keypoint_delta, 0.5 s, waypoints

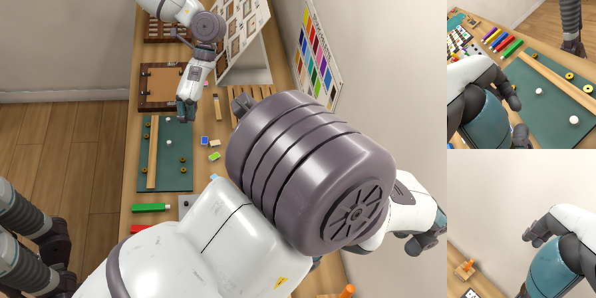R 164 448 232, 0 100 0, 94 0 34, 119, tips 21 -14 152, 30 130 154, 6 130 155. L -65 916 900, -2 100 1, 23 -1 97, 11, tips 24 -36 134, 26 -80 135, 9 -55 93. Base. Camera 988, 3 76 64, 100 -4 0

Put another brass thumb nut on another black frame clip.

R500500500500500500500499500 L497534375507500487497498500t500500500i500501500m500500499 B500500500
